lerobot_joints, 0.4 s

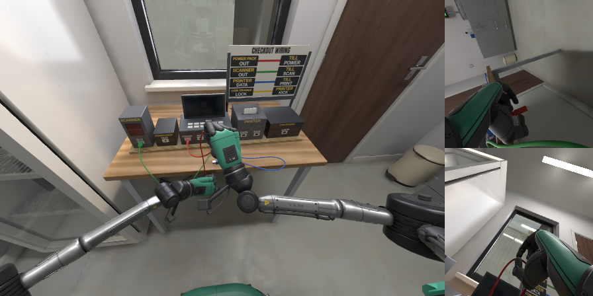R joints 55 44 -83 121 -76 -62 114, 508 -1 1027, 92 37 -11, 10 5 99, 0, tips 17 38 107, 19 51 109, 7 45 64, -10 43 56, -22 42 51. L joints 37 36 -61 97 -135 23 99, 533 9 737, 85 -14 -51, 26 95 16, 14, tips 17 -27 106, 17 -67 108, 6 -43 74, -10 -40 66, -22 -39 60. Torso joints 227. Base. Head -6 34. Camera 151 -9 1283, 73 -8 -68, -10 -100 1
{"right_j1.pos": 55.4, "right_j2.pos": 44.0, "right_j3.pos": -82.9, "right_j4.pos": 120.6, "right_j5.pos": -76.3, "right_j6.pos": -62.1, "right_j7.pos": 114.0, "right_grip.pos": 0, "right_thumb_x.pos": 17.2, "right_thumb_y.pos": 38.3, "right_thumb_z.pos": 107.4, "right_index_x.pos": 19.1, "right_index_y.pos": 51.1, "right_index_z.pos": 108.6, "right_middle_x.pos": 6.9, "right_middle_y.pos": 45.3, "right_middle_z.pos": 63.6, "right_ring_x.pos": -10.4, "right_ring_y.pos": 43.2, "right_ring_z.pos": 56.3, "right_little_x.pos": -21.6, "right_little_y.pos": 41.5, "right_little_z.pos": 51.2, "left_j1.pos": 36.9, "left_j2.pos": 36.0, "left_j3.pos": -60.9, "left_j4.pos": 97.2, "left_j5.pos": -134.7, "left_j6.pos": 23.0, "left_j7.pos": 98.8, "left_grip.pos": 14, "left_thumb_x.pos": 17.2, "left_thumb_y.pos": -26.6, "left_thumb_z.pos": 106.3, "left_index_x.pos": 17.3, "left_index_y.pos": -67.2, "left_index_z.pos": 107.8, "left_middle_x.pos": 6.5, "left_middle_y.pos": -43.3, "left_middle_z.pos": 74.1, "left_ring_x.pos": -9.9, "left_ring_y.pos": -40.4, "left_ring_z.pos": 66.2, "left_little_x.pos": -21.5, "left_little_y.pos": -38.7, "left_little_z.pos": 59.6, "t1.pos": 226.6, "forward.pos": 0.0, "left.pos": 0.0, "turn_left.pos": 0.0, "pan.pos": -5.7, "tilt.pos": 34.5}

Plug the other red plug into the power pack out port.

{"right_j1.pos": 55.4, "right_j2.pos": 44.0, "right_j3.pos": -82.9, "right_j4.pos": 120.6, "right_j5.pos": -76.2, "right_j6.pos": -62.1, "right_j7.pos": 114.0, "right_grip.pos": 0, "right_thumb_x.pos": 18.3, "right_thumb_y.pos": 44.5, "right_thumb_z.pos": 104.2, "right_index_x.pos": 20.2, "right_index_y.pos": 46.0, "right_index_z.pos": 105.4, "right_middle_x.pos": 6.9, "right_middle_y.pos": 45.4, "right_middle_z.pos": 63.7, "right_ring_x.pos": -10.6, "right_ring_y.pos": 43.3, "right_ring_z.pos": 56.0, "right_little_x.pos": -21.1, "right_little_y.pos": 41.5, "right_little_z.pos": 51.5, "left_j1.pos": 37.3, "left_j2.pos": 36.4, "left_j3.pos": -61.6, "left_j4.pos": 96.9, "left_j5.pos": -133.9, "left_j6.pos": 21.6, "left_j7.pos": 97.5, "left_grip.pos": 7, "left_thumb_x.pos": 17.2, "left_thumb_y.pos": -31.6, "left_thumb_z.pos": 106.3, "left_index_x.pos": 17.3, "left_index_y.pos": -62.2, "left_index_z.pos": 107.8, "left_middle_x.pos": 6.5, "left_middle_y.pos": -43.3, "left_middle_z.pos": 74.2, "left_ring_x.pos": -9.9, "left_ring_y.pos": -40.4, "left_ring_z.pos": 66.3, "left_little_x.pos": -21.3, "left_little_y.pos": -38.6, "left_little_z.pos": 59.1, "t1.pos": 226.6, "forward.pos": 0.0, "left.pos": -0.1, "turn_left.pos": 0.0, "pan.pos": -5.8, "tilt.pos": 34.5}
